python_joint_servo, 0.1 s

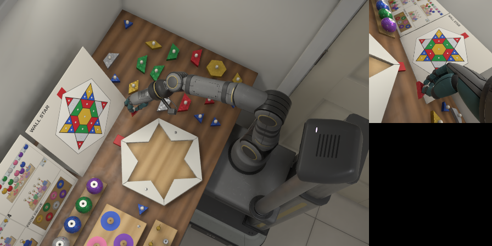R joints 18 0 18 118 52 30 -70, 493 82 84, 15 9 -98, 84 52 17, 4, tips 14 31 105, 20 47 105, 5 48 105. Torso joints 384. Base. Camera 221 591 1461, 6 -37 -93, -90 -43 11
arm.servo_j([0.315, -0.004, 0.308, 2.064, 0.900, 0.521, -1.229])
arm.gripper.move(0.004)
arm.move_thumb(0.014, 0.031, 0.105)
arm.move_index(0.020, 0.047, 0.105)
arm.move_middle(0.005, 0.048, 0.105)
torso.move(0.384)
base.move(0.000, 0.000, 0.000)

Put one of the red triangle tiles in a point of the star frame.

arm.servo_j([0.230, -0.065, 0.381, 2.136, 0.926, 0.503, -1.214])
arm.gripper.move(0.000)
arm.move_thumb(0.014, 0.041, 0.101)
arm.move_index(0.019, 0.044, 0.104)
arm.move_middle(0.005, 0.042, 0.103)
